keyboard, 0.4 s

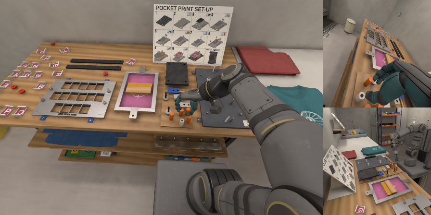R 85 436 297, -9 98 -15, -84 0 55, 28, tips 13 19 104, 18 59 105, 3 59 105. Base. Head 3 54. Camera 543, 0 81 58, 100 0 0

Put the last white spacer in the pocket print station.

> f28
